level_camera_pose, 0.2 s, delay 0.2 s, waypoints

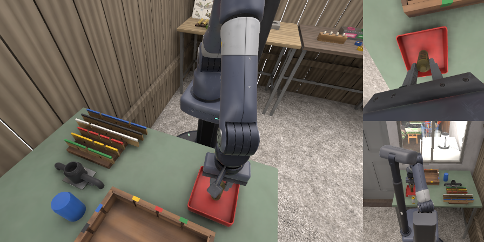R 115 500 219, 0 100 0, -97 0 25, 31. Base. Camera 590, 0 72 69, 100 0 0
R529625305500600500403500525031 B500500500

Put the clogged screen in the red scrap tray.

R528626305500600500403500525026
